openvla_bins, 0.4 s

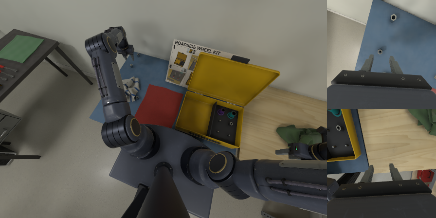R 559 209 534, 0 39 92, 94 32 -13, 46. L -267 -396 913, 2 25 97, 100 8 -4, 46. Base. Head 21 67. Camera 786, 0 -39 -92

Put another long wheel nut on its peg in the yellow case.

128 128 128 128 128 128 107 122 124 130 128 128 128 107 128 128 128 128 128
